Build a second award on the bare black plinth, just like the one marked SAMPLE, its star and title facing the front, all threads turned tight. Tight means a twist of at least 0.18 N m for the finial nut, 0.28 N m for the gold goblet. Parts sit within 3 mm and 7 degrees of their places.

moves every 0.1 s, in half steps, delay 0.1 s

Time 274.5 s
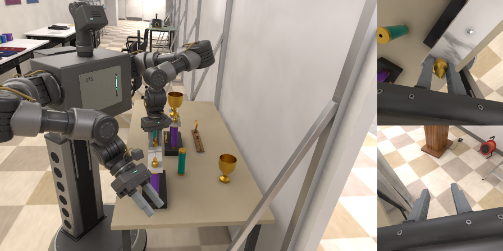C526 R488630385569557455459478411040e403560374 L475647497500600500406500466024e519553531

L500500502502612498500
L500500502502612498500e498500496
L500500502502612498500
L500500502502612500500
L500500502502612500500e500496500
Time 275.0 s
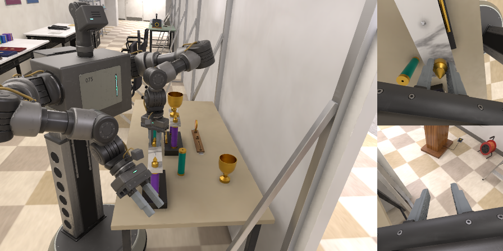C526 R488630384569557455459478411040e403560374 L475647497500600500419501559024e519554531

L500500502500612500500
L502500502500612500500
L502500502502612498500
L502500502502614498500e498498496
L502500502500614498500
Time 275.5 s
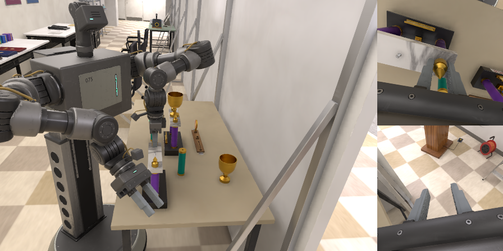C526 R488630385569557455459478411040e403560374 L475647497500600500504500600024e519554531

L502500502500612500500
L502500500502612500500e498498498
L502500500502590500500
L502500500500548498500
hold
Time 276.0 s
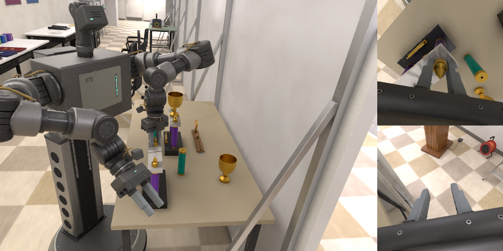C526 R488630385569557455459478411040e403560374 L475647497500600500580500561024e519553531

hold
hold
L502500500500496500516
L502500500500486500500
L500500500500450500500
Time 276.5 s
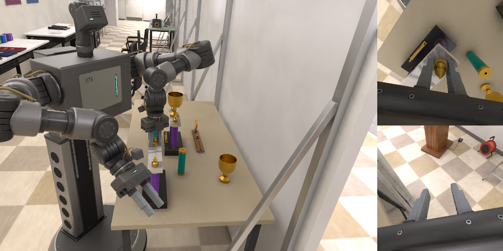C526 R488630385569557455459478411040e403560374 L475647497500600500578500562039e520554531

L498500500500414500500
L498500500500394500500e496494496
L500500500500388500500
L500500500500388500500
L500500500498388500500
